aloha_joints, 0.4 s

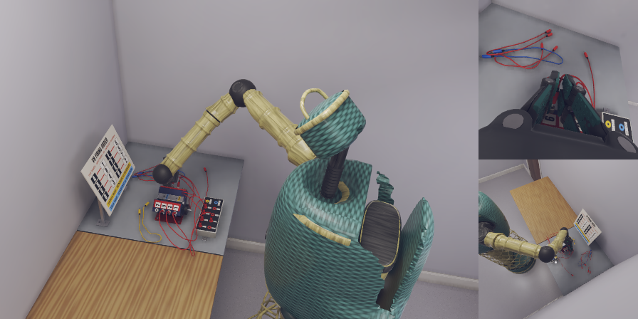R joints 101 38 44 99 63 86 148, 760 -393 140, 15 -69 -70, -98 -20 0, 10. Torso joints 811. Base. Camera 56 934 1534, 21 -73 -65, -94 -34 8
[1.759, 0.659, 0.762, 1.734, 1.099, 1.498, 2.576, 0.09, 0.811, 0.000, 0.000, 0.000]

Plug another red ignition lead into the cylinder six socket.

[1.746, 0.647, 0.764, 1.731, 1.099, 1.498, 2.589, 0.00, 0.811, 0.000, 0.000, 0.000]
